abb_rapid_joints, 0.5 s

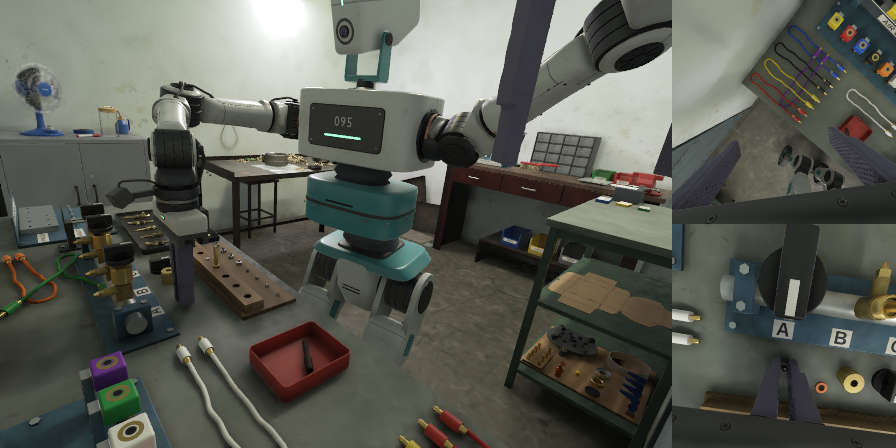R joints 95 16 -104 77 -82 78 -107, 516 -60 856, 0 0 -100, -21 -98 0, 11. L joints 145 49 -131 60 117 -110 40, 463 464 1175, 0 0 -100, 59 -81 0, 128. Torso joints 327. Base. Camera 811 461 1195, -78 -54 -32, -59 81 8
T_ROB_R: MoveAbsJ [94.8,15.6,-104.3,77.3,-82.5,78.4,-107.3], vmax, fine, tool0;
T_ROB_R: g_MoveTo 11.1;
T_ROB_L: MoveAbsJ [145.2,48.7,-131.0,60.5,116.9,-110.1,39.9], vmax, fine, tool0;
T_ROB_L: g_MoveTo 128.0;
Set_torso [327.1];
Set_base [0.0,0.0,0.0];

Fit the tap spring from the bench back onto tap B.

T_ROB_R: MoveAbsJ [101.4,17.8,-100.1,76.8,-77.9,86.1,-110.0], vmax, fine, tool0;
T_ROB_R: g_MoveTo 0.4;
T_ROB_L: MoveAbsJ [145.2,48.6,-131.0,60.4,116.9,-110.1,39.9], vmax, fine, tool0;
Set_base [-0.1,0.0,0.0];
